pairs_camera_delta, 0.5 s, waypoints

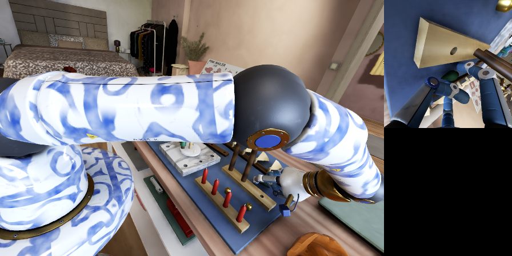R 235 182 564, -41 28 86, -22 -95 21, 41, tips 0 29 102, 25 14 146, -25 14 147. Base. Camera 408, 14 -87 -47

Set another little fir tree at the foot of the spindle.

position x=+0 y=+0 z=+0 rotation rx=+0.0 ry=+0.0 rz=+0.0 grip=-8 thumb thumb_x=+0 thumb_y=+0 thumb_z=-1 index index_x=-5 index_y=-3 index_z=+1 middle middle_x=+7 middle_y=-3 middle_z=+1
